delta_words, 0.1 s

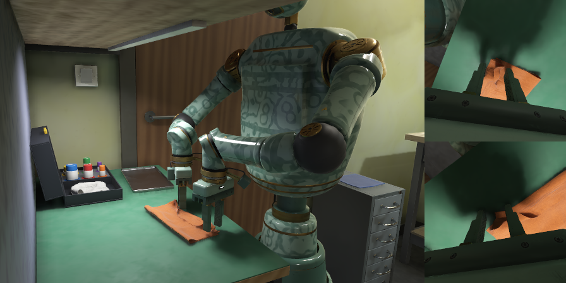R -84 390 968, 1 100 -5, 19 -5 -98, 34. L 11 378 801, -1 100 0, -66 0 -75, 34. Base. Camera 404, 1 19 98, 100 -3 0

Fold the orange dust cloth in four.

R down 3 tipaway 0 open 1 L left 1 near 1 B500500500
